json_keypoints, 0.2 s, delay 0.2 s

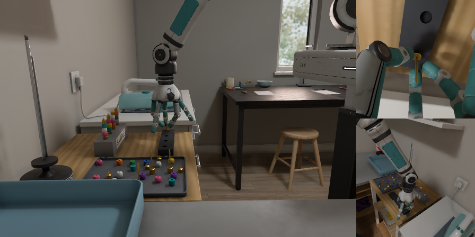R 535 -299 52, 0 0 -100, 63 -77 0, 18, tips 0 -17 146, 100 -33 140, 10 14 145, -10 14 146, -100 -33 140. Base. Camera 632 669 313, -14 -96 -24, -99 15 -2
{"arm": {"points": [534.8, -298.7, 172.4, 522.7, -284.1, 52.3, 546.9, -313.8, 52.4], "thumb": [0.0, -16.7, 145.7], "index": [100.1, -32.7, 139.6], "middle": [10.1, 14.4, 145.2], "ring": [-10.2, 13.7, 145.6], "little": [-100.1, -32.7, 139.6]}, "base": [0.0, 0.0, 0.000]}

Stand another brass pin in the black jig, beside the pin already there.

{"arm": {"points": [545.3, -264.0, 224.0, 531.3, -250.3, 103.9, 559.8, -278.4, 104.0], "thumb": [0.0, -18.0, 146.4], "index": [111.5, -36.1, 130.3], "middle": [10.6, 14.9, 146.2], "ring": [-10.8, 14.2, 146.5], "little": [-111.5, -36.0, 130.3]}, "base": [-0.1, 0.0, 0.000]}
